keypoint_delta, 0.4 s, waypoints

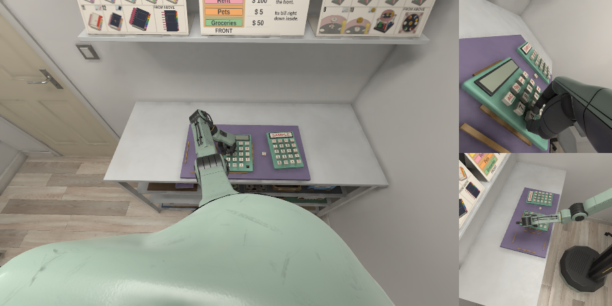R -6 846 530, 7 96 -27, 99 -8 -5, 8, tips 20 37 149, 21 73 150, 8 54 76, -13 51 68. Base. Camera 1754, 0 85 53, 100 0 0

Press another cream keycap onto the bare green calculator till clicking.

R499501500495502501504501501t500500500i500501501m500500499r499501499 B500500500
